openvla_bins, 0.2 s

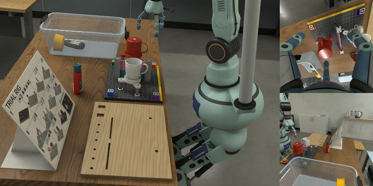R 62 -321 1660, -8 85 51, -71 31 -63, 122, tips 0 -69 146, 60 35 147, -60 34 147. Base. Camera 862, 8 -85 -52

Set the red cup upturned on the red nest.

131 128 127 128 128 128 220 128 128 128 128 128 128 128 128 128 128 128 128
